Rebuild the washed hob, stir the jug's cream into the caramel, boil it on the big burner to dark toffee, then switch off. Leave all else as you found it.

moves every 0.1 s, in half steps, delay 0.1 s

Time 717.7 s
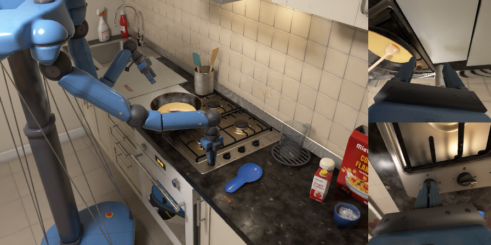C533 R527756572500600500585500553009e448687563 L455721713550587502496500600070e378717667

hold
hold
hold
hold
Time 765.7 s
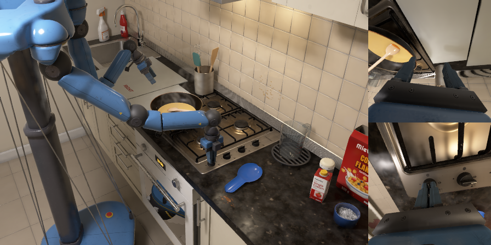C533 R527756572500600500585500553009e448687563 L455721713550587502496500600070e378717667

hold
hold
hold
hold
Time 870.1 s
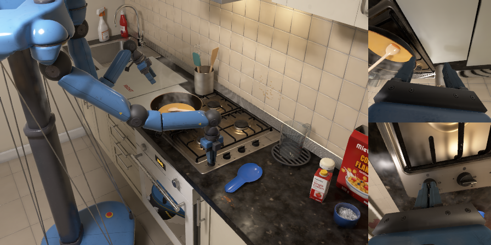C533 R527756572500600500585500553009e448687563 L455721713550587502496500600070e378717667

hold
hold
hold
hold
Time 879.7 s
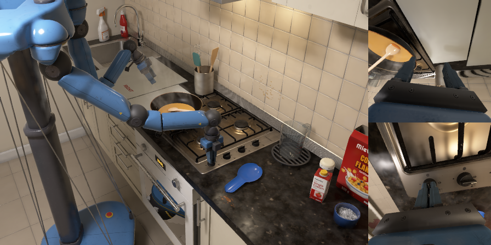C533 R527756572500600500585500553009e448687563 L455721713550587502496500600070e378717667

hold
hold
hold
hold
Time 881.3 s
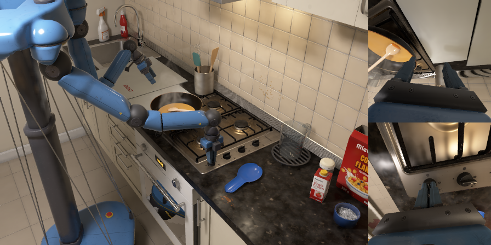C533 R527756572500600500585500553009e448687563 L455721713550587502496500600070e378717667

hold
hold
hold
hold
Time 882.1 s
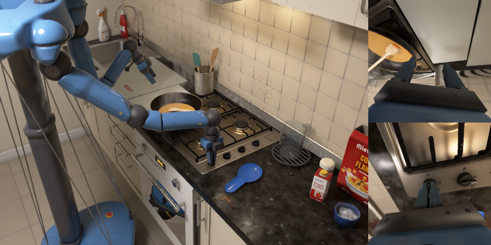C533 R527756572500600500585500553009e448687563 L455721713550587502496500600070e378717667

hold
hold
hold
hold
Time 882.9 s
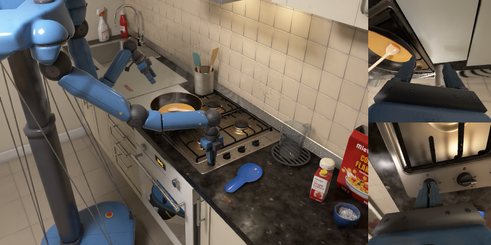C533 R527756572500600500585500553009e448687563 L455721713550587502496500600070e378717667

hold
hold
hold
hold
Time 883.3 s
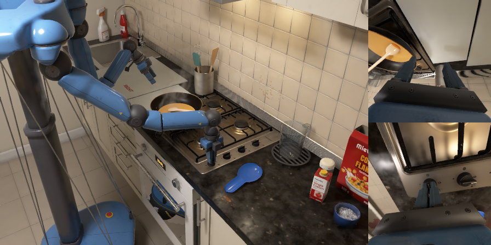C533 R527756572500600500585500553009e448687563 L455721713550587502496500600070e378717667

hold
hold
hold
hold
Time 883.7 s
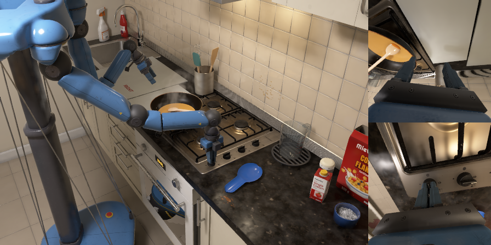C533 R527756572500600500585500553009e448687563 L455721713550587502496500600070e378717667

hold
hold
hold
hold
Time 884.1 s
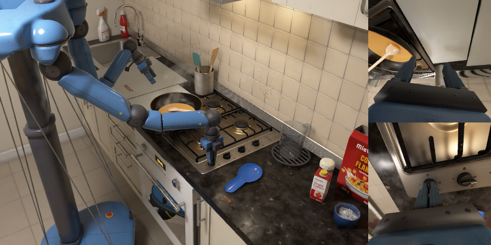C533 R527756572500600500585500553009e448687563 L455721713550587502496500600070e378717667

hold
hold
hold
hold
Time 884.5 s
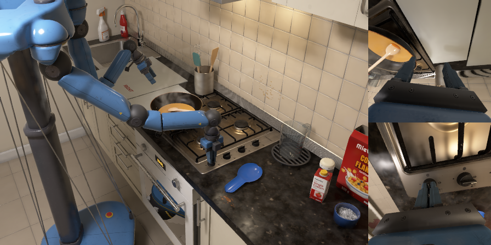C533 R527756572500600500585500553009e448687563 L455721713550587502496500600070e378717667

hold
hold
hold
hold
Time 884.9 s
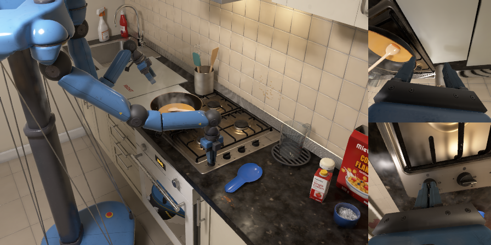C533 R527756572500600500585500553009e448687563 L455721713550587502496500600070e378717667

hold
hold
hold
hold
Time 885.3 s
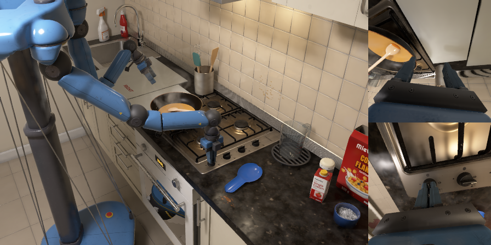C533 R527756572500600500585500553009e448687563 L455721713550587502496500600070e378717667

hold
hold
hold
hold
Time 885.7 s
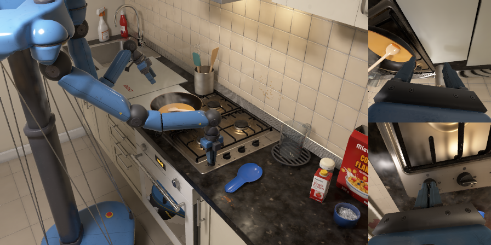C533 R527756572500600500585500553009e448687563 L455721713550587502496500600070e378717667

hold
hold
hold
hold
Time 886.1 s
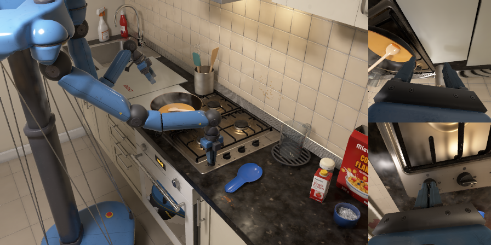C533 R527756572500600500585500553009e448687563 L455721713550587502496500600070e378717667

hold
hold
hold
hold
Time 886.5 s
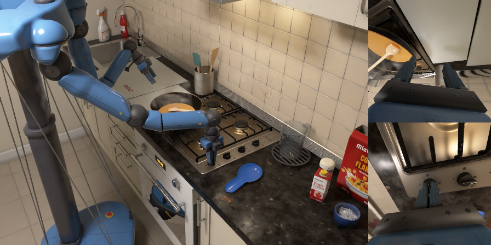C533 R527756572500600500585500553009e448687563 L455721713550587502496500600070e378717667

hold
hold
hold
hold
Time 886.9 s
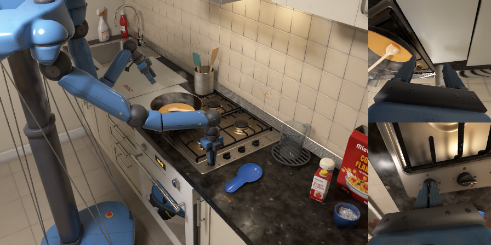C533 R527756572500600500585500553009e448687563 L455721713550587502496500600070e378717667

hold
hold
hold
hold
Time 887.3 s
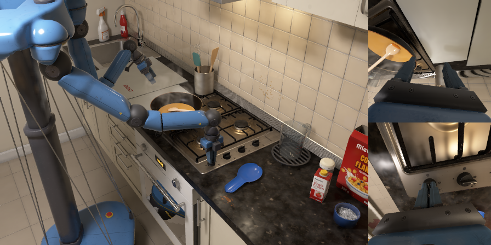C533 R527756572500600500585500553009e448687563 L455721713550587502496500600070e378717667

hold
hold
hold
hold
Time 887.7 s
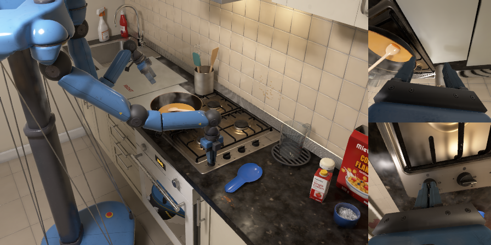C533 R527756572500600500585500553009e448687563 L455721713550587502496500600070e378717667

hold
hold
hold
hold
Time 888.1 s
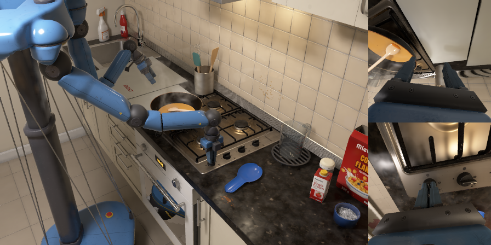C533 R527756572500600500585500553009e448687563 L455721713550587502496500600070e378717667

hold
hold
hold
hold
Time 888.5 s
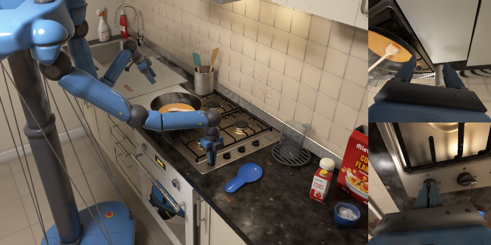C533 R527756572500600500585500553009e448687563 L455721713550587502496500600070e378717667

hold
hold
hold
hold
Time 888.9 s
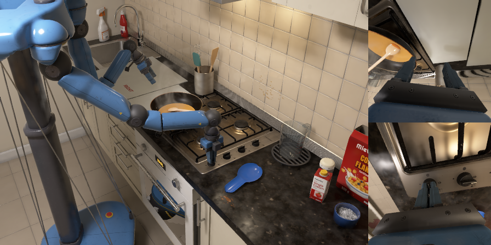C533 R527756572500600500585500553009e448687563 L455721713550587502496500600070e378717667

hold
hold
hold
hold
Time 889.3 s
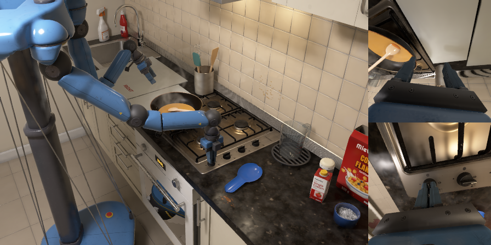C533 R527756572500600500585500553009e448687563 L455721713550587502496500600070e378717667

hold
hold
hold
hold
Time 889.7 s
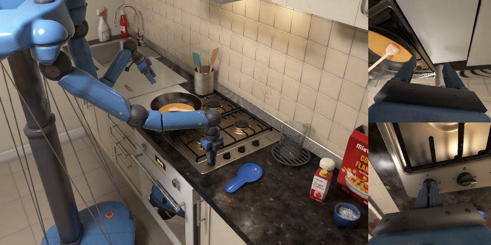C533 R527756572500600500585500553009e448687563 L455721713550587502496500600070e378717667

hold
hold
hold
hold
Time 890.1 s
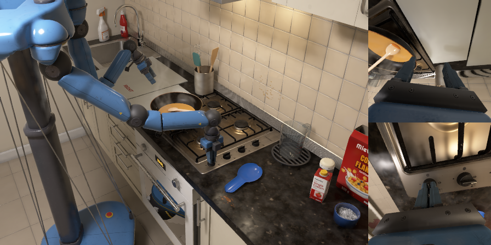C533 R527756572500600500585500553009e448687563 L455721713550587502496500600070e378717667

hold
hold
hold
hold
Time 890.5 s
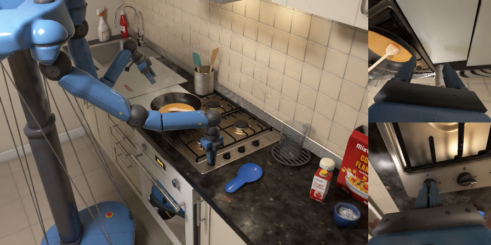C533 R527756572500600500585500553009e448687563 L455721713550587502496500600070e378717667

hold
hold
hold
hold
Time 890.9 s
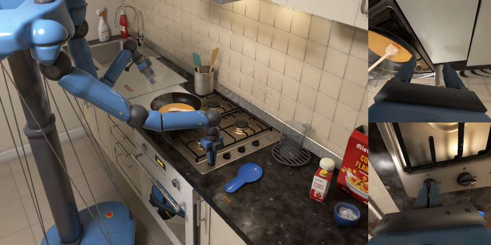C533 R527756572500600500585500553009e448687563 L455721713550587502496500600070e378717667

hold
hold
hold
hold
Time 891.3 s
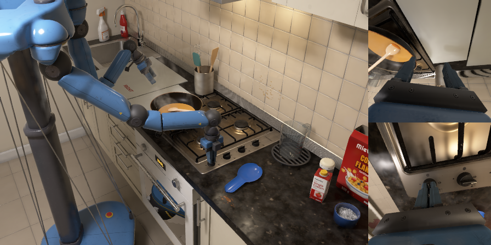C533 R527756572500600500585500553009e448687563 L455721713550587502496500600070e378717667

hold
hold
hold
hold
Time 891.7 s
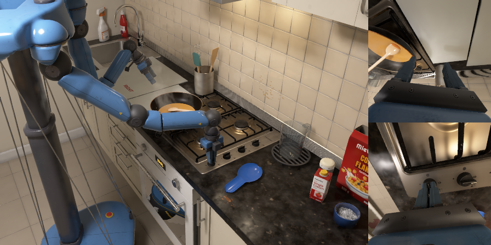C533 R527756572500600500585500553009e448687563 L455721713550587502496500600070e378717667

hold
hold
hold
hold
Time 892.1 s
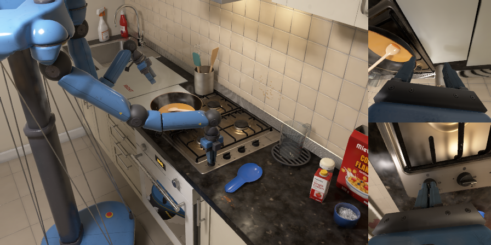C533 R527756572500600500585500553009e448687563 L455721713550587502496500600070e378717667

hold
hold
hold
hold
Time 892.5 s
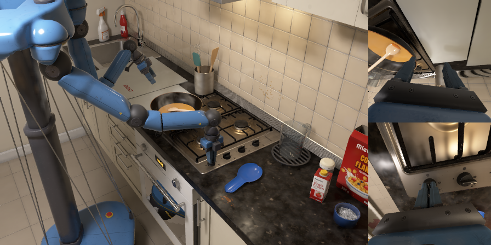C533 R527756572500600500585500553009e448687563 L455721713550587502496500600070e378717667

hold
hold
hold
hold
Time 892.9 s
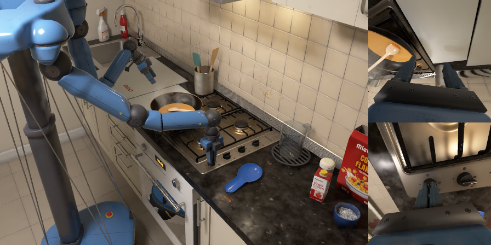C533 R527756572500600500585500553009e448687563 L455721713550587502496500600070e378717667

hold
hold
hold
hold
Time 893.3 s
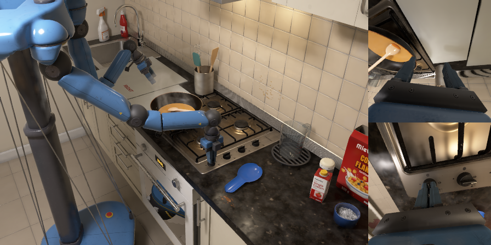C533 R527756572500600500585500553009e448687563 L455721713550587502496500600070e378717667

hold
hold
hold
hold
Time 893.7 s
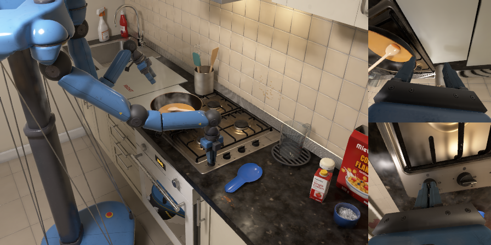C533 R527756572500600500585500553009e448687563 L455721713550587502496500600070e378717667

hold
hold
hold
hold
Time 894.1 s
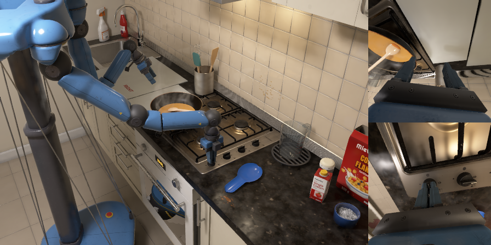C533 R527756572500600500585500553009e448687563 L455721713550587502496500600070e378717667

hold
hold
hold
hold
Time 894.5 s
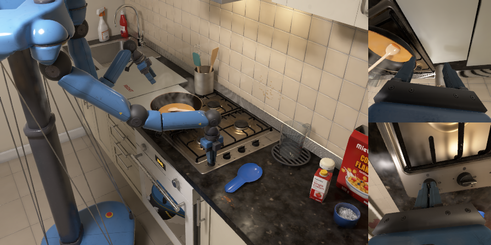C533 R527756572500600500585500553009e448687563 L455721713550587502496500600070e378717667

hold
hold
hold
hold
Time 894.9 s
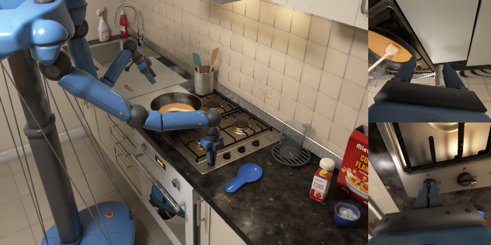C533 R527756572500600500585500553009e448687563 L455721713550587502496500600070e378717667

hold
hold
hold
hold
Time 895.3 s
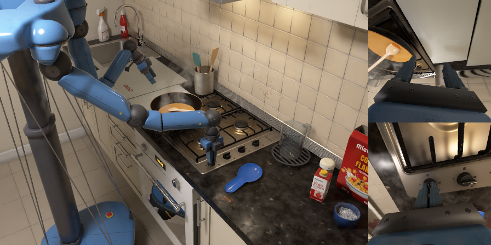C533 R527756572500600500585500553009e448687563 L455721713550587502496500600070e378717667

hold
hold
hold
hold
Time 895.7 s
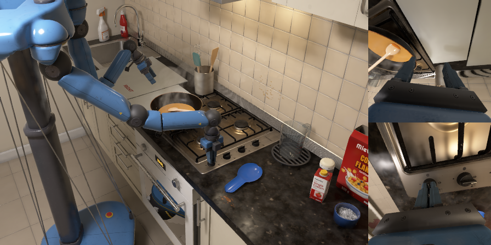C533 R527756572500600500585500553009e448687563 L455721713550587502496500600070e378717667

hold
hold
hold
hold
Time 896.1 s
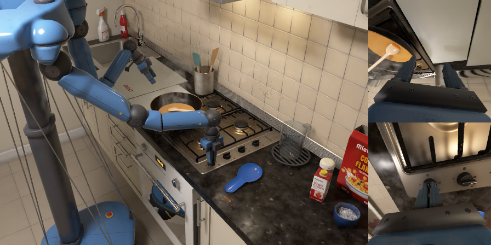C533 R527756572500600500585500553009e448687563 L455721713550587502496500600070e378717667

hold
hold
hold
hold
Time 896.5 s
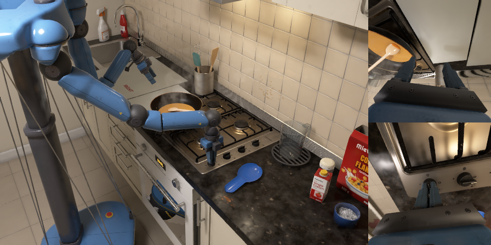C533 R527756572500600500585500553009e448687563 L455721713550587502496500600070e378717667

hold
hold
hold
hold
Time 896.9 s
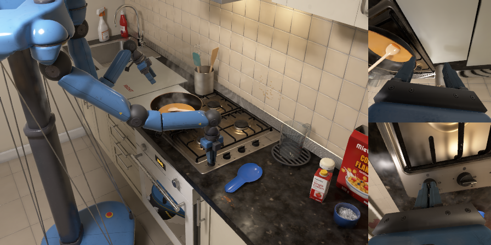C533 R527756572500600500585500553009e448687563 L455721713550587502496500600070e378717667

hold
hold
hold
hold
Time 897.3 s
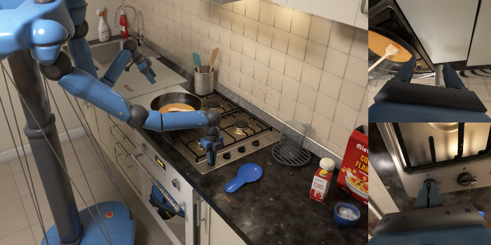C533 R527756572500600500585500553009e448687563 L455721713550587502496500600070e378717667

hold
hold
hold
hold
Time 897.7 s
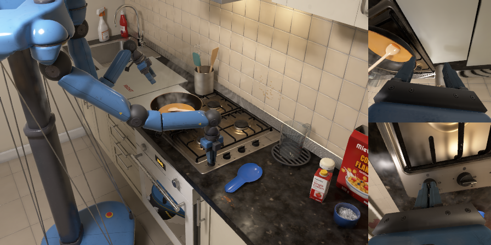C533 R527756572500600500585500553009e448687563 L455721713550587502496500600070e378717667

hold
hold
hold
hold
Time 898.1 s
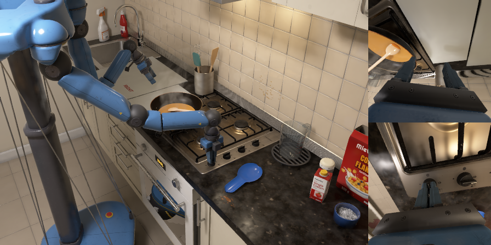C533 R527756572500600500585500553009e448687563 L455721713550587502496500600070e378717667

hold
hold
hold
hold
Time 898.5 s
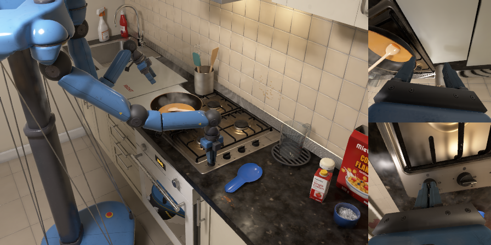C533 R527756572500600500585500553009e448687563 L455721713550587502496500600070e378717667

hold
hold
hold
hold
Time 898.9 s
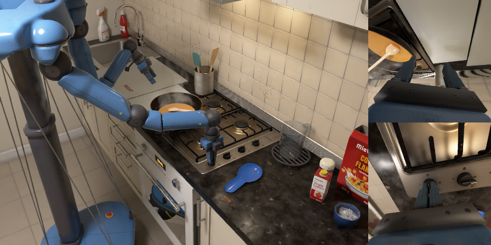C533 R527756572500600500585500553009e448687563 L455721713550587502496500600070e378717667

hold
hold
hold
hold
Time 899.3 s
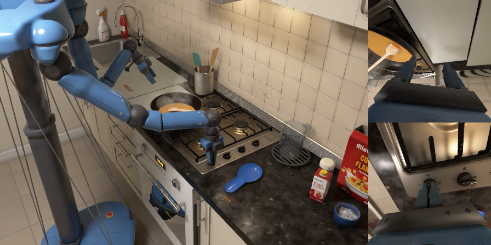C533 R527756572500600500585500553009e448687563 L455721713550587502496500600070e378717667

hold
hold
hold
hold
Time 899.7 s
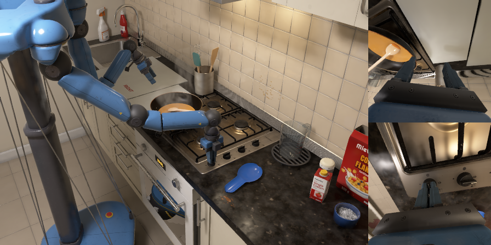C533 R527756572500600500585500553009e448687563 L455721713550587502496500600070e378717667

hold
hold
hold
hold
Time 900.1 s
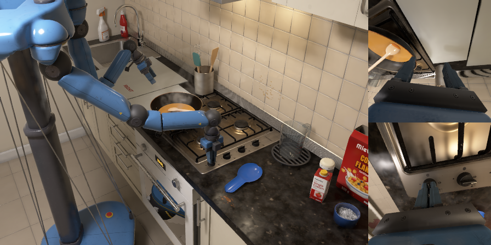C533 R527756572500600500585500553009e448687563 L455721713550587502496500600070e378717667

hold
hold
hold
hold
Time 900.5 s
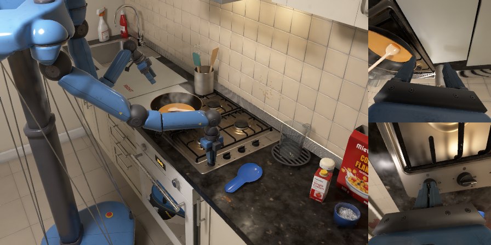C533 R527756572500600500585500553009e448687563 L455721713550587502496500600070e378717667

hold
hold
hold
hold
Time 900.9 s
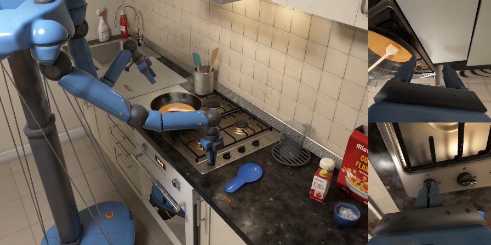C533 R527756572500600500585500553009e448687563 L455721713550587502496500600070e378717667

hold
hold
hold
hold
